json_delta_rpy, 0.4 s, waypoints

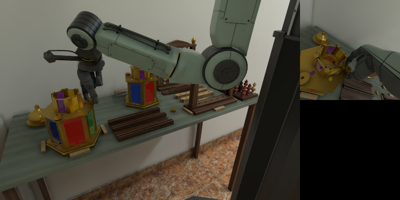R 498 -78 156, 0 -2 -100, 46 -89 2, 9, tips 5 37 149, 35 76 151, 8 54 83, -13 49 74. Base. Camera 201 469 423, 14 -89 -43, -99 -15 -1

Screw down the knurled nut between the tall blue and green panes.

{"arm": {"position": {"x": 0.0, "y": -0.1, "z": 0.0}, "grip": 0.00, "thumb": {"thumb_x": 6.9, "thumb_y": 15.5, "thumb_z": -1.0}, "index": {"index_x": -3.8, "index_y": -15.5, "index_z": -3.2}, "middle": {"middle_x": 0.0, "middle_y": 0.0, "middle_z": -0.8}, "ring": {"ring_x": 0.0, "ring_y": 0.0, "ring_z": 0.1}}}
